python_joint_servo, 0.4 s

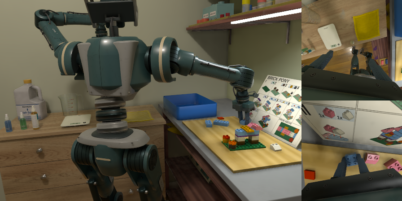R joints 49 66 -62 70 -109 69 45, 477 -535 28, 11 -11 -99, -65 -76 1, 31. L joints -20 134 40 108 132 -88 41, 380 260 402, 0 0 -100, 0 -100 0, 110. Torso joints 447. Base. Camera -897 -471 465, 92 32 -23, 32 -95 -4
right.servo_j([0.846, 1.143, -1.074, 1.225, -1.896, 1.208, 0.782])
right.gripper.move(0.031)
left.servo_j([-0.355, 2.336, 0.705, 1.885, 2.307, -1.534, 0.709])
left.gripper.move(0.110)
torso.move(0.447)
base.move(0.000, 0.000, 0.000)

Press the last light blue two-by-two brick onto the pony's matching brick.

right.servo_j([0.858, 1.184, -1.063, 1.282, -1.886, 1.242, 0.801])
right.gripper.move(0.000)
